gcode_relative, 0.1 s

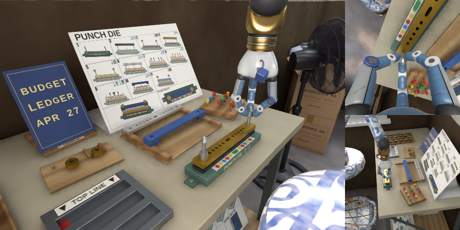R 386 -186 888, 0 0 -100, 100 3 0, 12, tips 0 -14 146, 13 7 146, -11 6 146. Base. Camera 158 301 1126, 65 -61 -44, -69 -72 -2

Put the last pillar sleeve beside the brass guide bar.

G91 G1 X-0.4 Y0.1 Z-6.8 A0.0 B0.0 C0.0 S0.0
